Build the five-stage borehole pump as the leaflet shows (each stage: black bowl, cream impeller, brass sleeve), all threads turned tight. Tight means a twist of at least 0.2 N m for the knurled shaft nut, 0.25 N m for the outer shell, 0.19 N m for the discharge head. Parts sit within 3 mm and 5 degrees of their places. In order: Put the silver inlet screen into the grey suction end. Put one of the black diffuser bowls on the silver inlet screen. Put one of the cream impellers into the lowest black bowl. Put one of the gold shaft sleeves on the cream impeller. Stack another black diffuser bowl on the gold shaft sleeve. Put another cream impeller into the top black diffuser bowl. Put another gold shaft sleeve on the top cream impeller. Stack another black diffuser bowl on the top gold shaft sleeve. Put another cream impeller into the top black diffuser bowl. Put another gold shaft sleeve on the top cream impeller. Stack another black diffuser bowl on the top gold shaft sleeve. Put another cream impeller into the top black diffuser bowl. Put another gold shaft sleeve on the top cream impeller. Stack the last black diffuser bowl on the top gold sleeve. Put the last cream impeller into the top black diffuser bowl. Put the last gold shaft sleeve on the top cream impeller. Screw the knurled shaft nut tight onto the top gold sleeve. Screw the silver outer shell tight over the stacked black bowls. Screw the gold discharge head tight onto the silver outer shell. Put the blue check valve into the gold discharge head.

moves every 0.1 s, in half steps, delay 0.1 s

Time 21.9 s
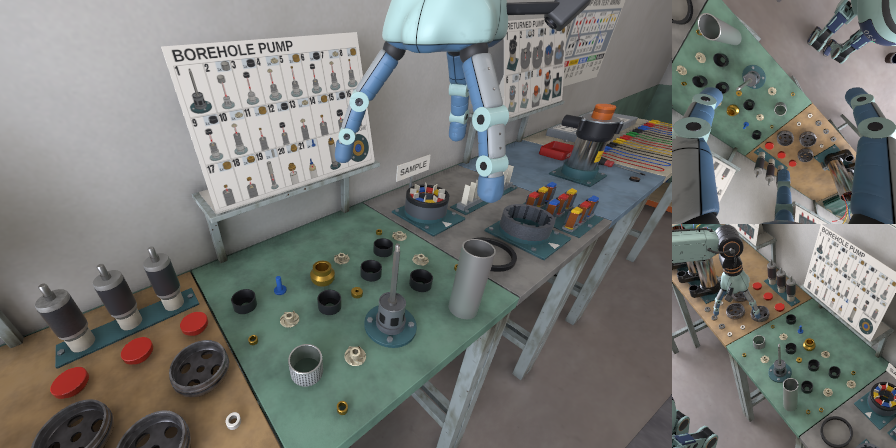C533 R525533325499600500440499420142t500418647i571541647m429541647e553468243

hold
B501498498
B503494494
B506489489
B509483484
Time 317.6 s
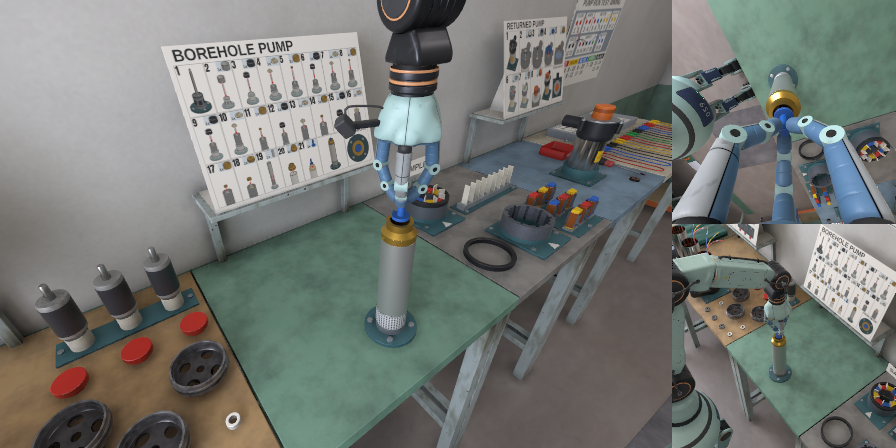C533 R527564359499600501526499596007t500489646i510506646m489506646e570467290

R500524500
R500526500
R500524500
R500516500
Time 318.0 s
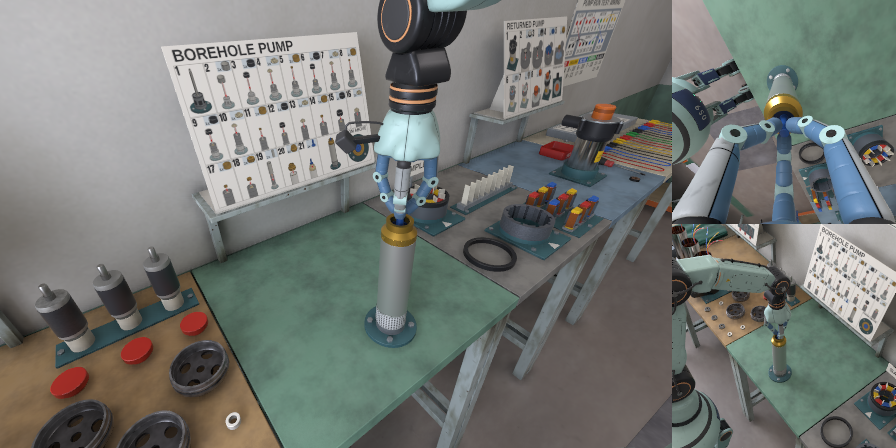C533 R527568359499600501526499596007t500489646i510506646m489506646e569467291

R500506500
hold
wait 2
R500498500t500504498i495498497m504497497
R500496500t500499500i499500500m501500500
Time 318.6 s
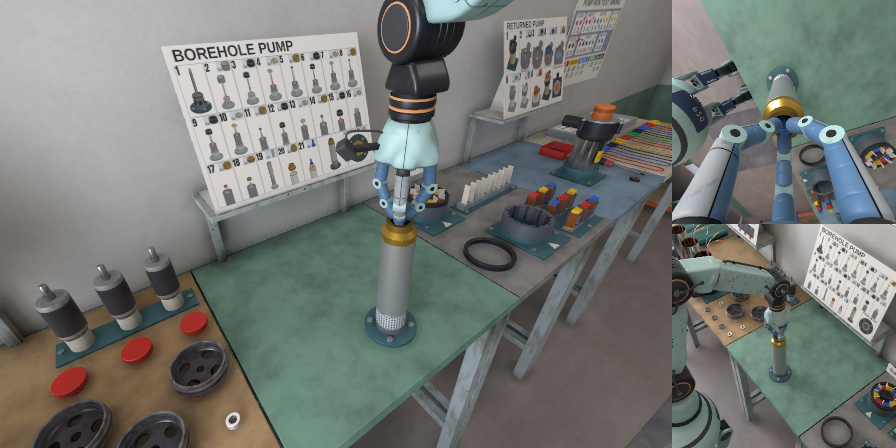C533 R527570358499600501526499596007t500489646i510506646m489506646e569467292

Rt500498500i502501500m498501500
R500498500t500496500i504502500m497502500
R500488500t500489500i509505500m491505500
R500474500t500478500i519511500m481511500
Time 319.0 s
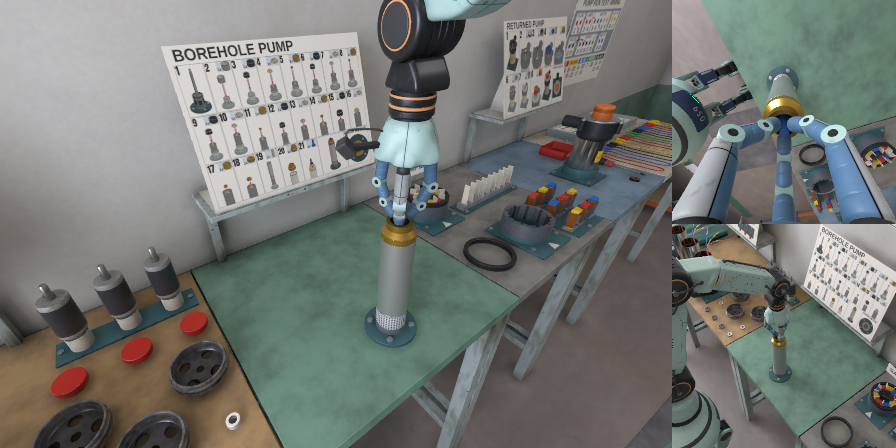C533 R527570358499600501526499596012t500487647i512507647m487507646e569467292

R500460500t500479500i519511500m482511500
R500448500m487507500
R500440500t500494500
R500440500
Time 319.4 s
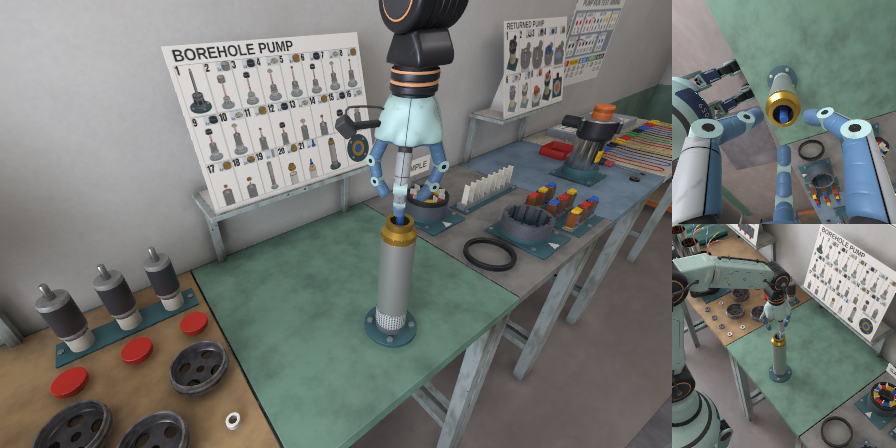C533 R527560358499600501526499597057t500463647i531518647m469518647e571466288

R500446500
R502464500
R500480500
hold
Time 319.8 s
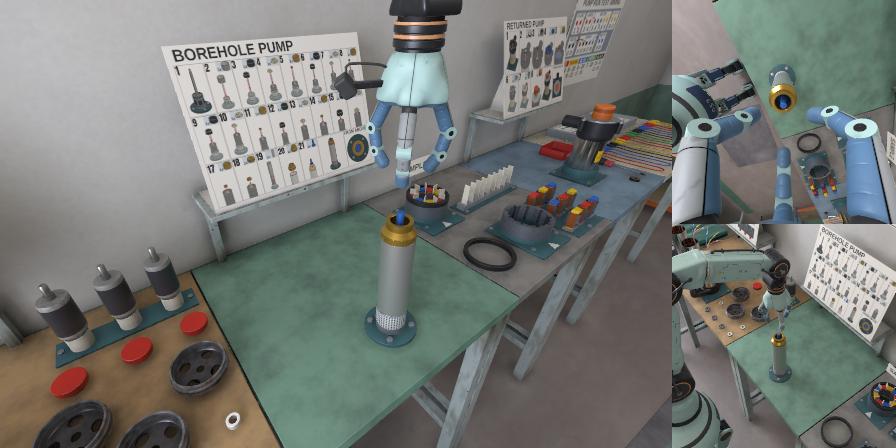C533 R527550358499600501526499597060t500462647i533519647m468519647e573466286

hold
hold
hold
hold
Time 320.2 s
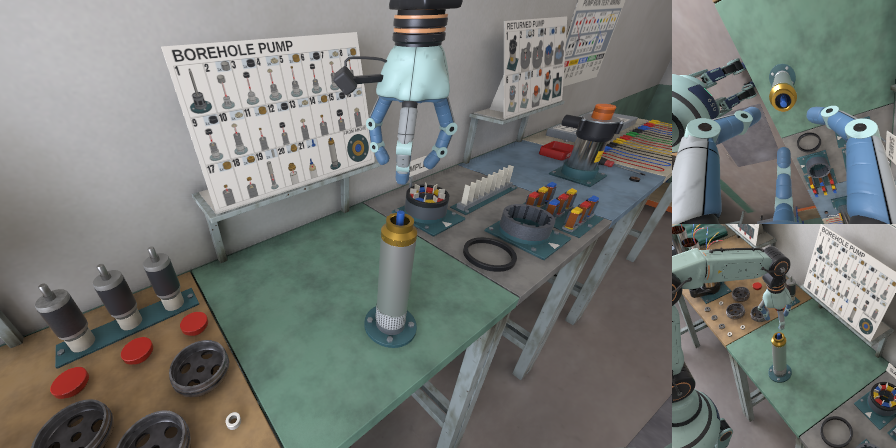C533 R527549358499600501526499597060t500462647i533519647m467519647e573466286

hold
hold
hold
hold
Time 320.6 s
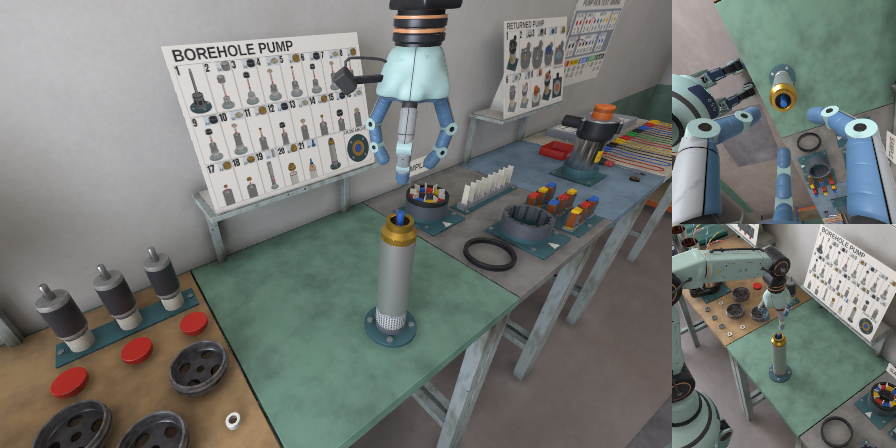C533 R527549358499600501526499597060t500462647i533519647m467519647e573466286

done
